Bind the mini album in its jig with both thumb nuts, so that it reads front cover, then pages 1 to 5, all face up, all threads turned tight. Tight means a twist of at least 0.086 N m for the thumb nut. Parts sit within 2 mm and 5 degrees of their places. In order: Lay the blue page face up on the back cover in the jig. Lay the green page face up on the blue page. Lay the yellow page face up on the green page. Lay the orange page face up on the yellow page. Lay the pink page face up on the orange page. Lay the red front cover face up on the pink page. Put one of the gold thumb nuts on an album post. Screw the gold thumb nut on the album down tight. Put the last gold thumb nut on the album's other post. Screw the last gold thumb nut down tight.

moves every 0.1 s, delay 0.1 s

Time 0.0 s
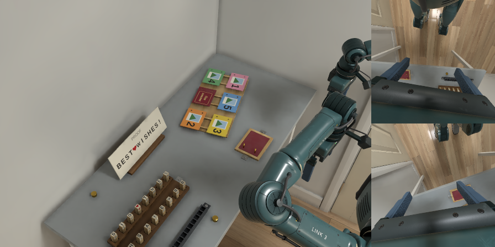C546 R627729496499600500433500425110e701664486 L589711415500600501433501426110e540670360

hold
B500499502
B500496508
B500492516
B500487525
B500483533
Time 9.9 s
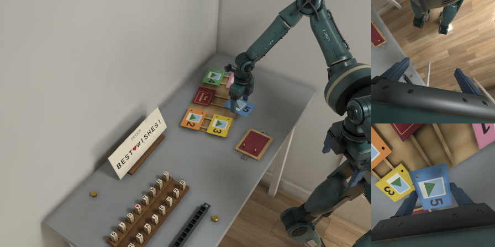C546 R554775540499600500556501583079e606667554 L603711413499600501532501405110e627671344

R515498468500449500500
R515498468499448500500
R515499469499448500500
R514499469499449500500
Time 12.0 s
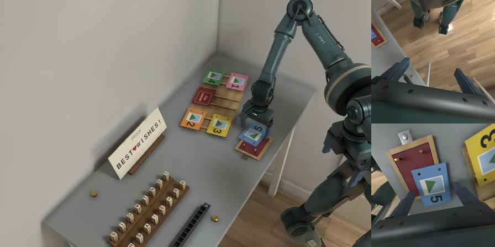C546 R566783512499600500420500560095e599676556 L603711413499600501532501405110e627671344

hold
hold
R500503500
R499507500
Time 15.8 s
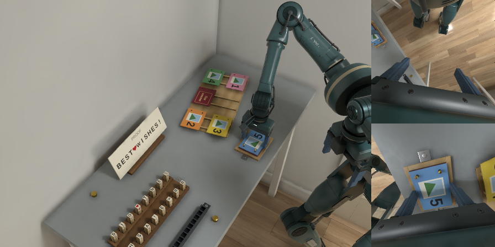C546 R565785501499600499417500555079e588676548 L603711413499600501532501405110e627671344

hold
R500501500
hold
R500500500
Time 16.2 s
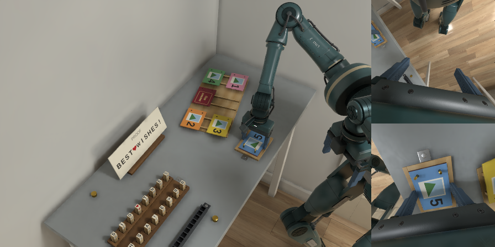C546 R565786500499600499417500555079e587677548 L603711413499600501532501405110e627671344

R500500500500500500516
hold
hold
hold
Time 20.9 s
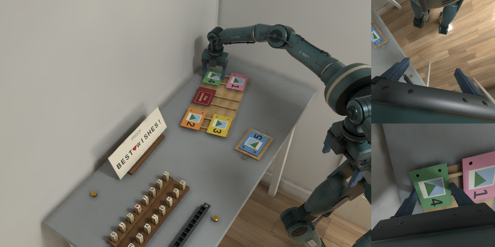C546 R531785602499600500594500467079e588704560 L603711413499600501532501405110e627671344

R502472494500491500500
R505476485500484500500
R509489478500479500500
R510495474500478500500e518475504
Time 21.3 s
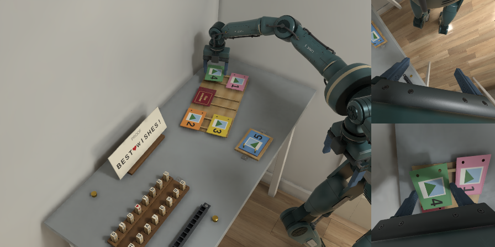C546 R533777597499600500599501484079e593697562 L604711413499600501532501405110e627671344

R511495468500474500500e516474501
R515496455500465500500
R519498444500457500500
R521498440500455499500
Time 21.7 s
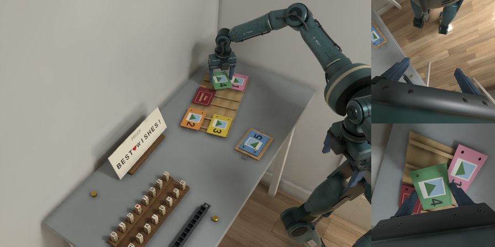C546 R538775581499600500596501529079e601686563 L603711413499600501532501405110e627671344

R521499440499454499500
R520500439499454499500
R520500439499454499500
R520499439499455500500
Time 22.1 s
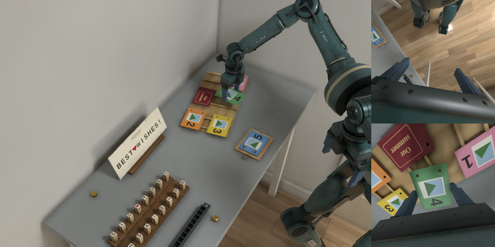C546 R547775555499600501555500583079e607676561 L603711414499600501532501405110e627671344

R520499440499455500500
R520499440499454499500
R520499440500454499500
R521499440500455500500e486500493
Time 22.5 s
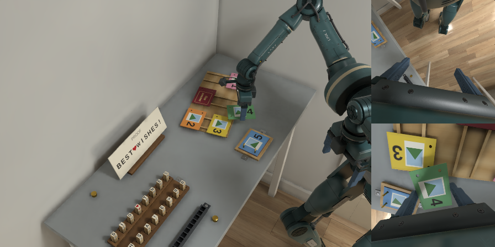C546 R555774529499600500490500599079e607673559 L603711413499600501532501405110e627671344

R520499444499455500500e482501491
R517500451499455499500e480503490
R513501461499460499500e480504489
R508504474499472499500
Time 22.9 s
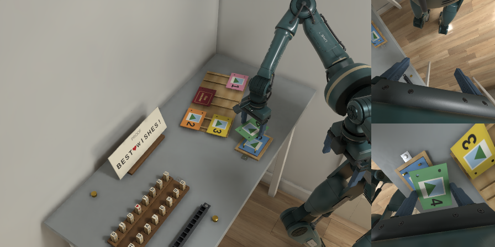C546 R563774506499600501430499571079e599673555 L603711413499600501532501405110e627671344

R504508485499485500500
R502512493499494500500
R501512498
R500507500
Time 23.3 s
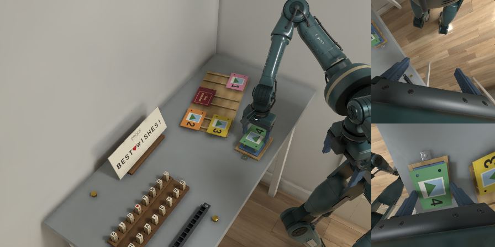C546 R565778501500600500416500555079e593674551 L603711413499600501532501405110e627671344

hold
hold
R500502500
R500505500
R500508500
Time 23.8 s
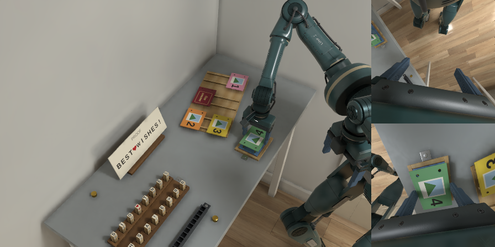C546 R565779501499600500417500555079e592675551 L603711413499600501532501405110e627671344

R500509500
hold
hold
R500500500
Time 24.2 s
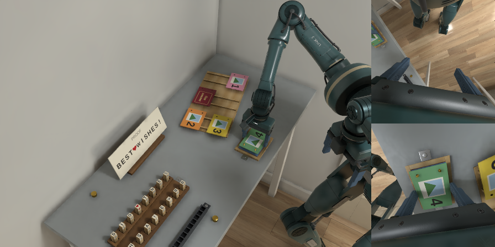C546 R565782501500600500417500555079e590676550 L603711413499600501532501405110e627671344

hold
R500501500
R500504500
R500507500
R500506500
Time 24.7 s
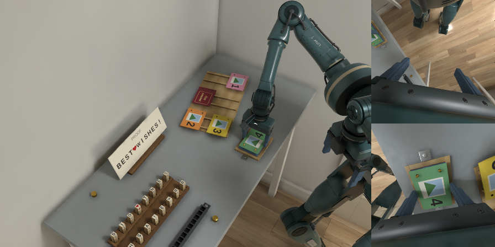C546 R565783501500600500417500555079e589677550 L603711413499600501532501405110e627671344

R499503500
R499501500
hold
hold
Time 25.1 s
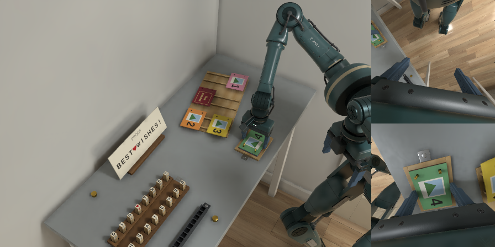C546 R565785501499600500417500555079e588678549 L603711413499600501532501405110e627671344

R500500500500500500516
hold
hold
hold
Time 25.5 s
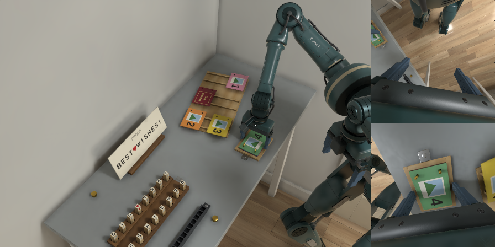C546 R565785500499600500417500555094e588678549 L603711413499600501532501405110e627671344

R500498500
R500486501
R498474502500502500500
R494474504500511501500
